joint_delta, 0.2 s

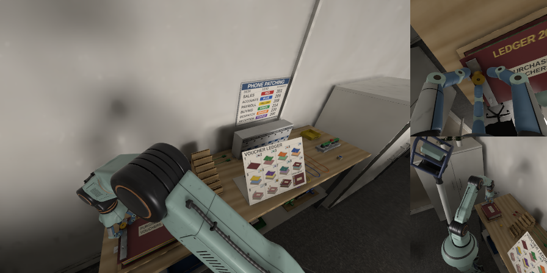R joints -41 45 83 -4 50 -173, 434 389 92, -1 0 -100, -81 -59 1, 36, tips 0 -26 146, 23 13 146, -23 13 146. Torso joints 318. Base. Camera 49 175 738, 75 -33 -57, -40 -91 0

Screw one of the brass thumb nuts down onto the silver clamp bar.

R500500500500500505494t500504500i496497500m505498500 B500500500
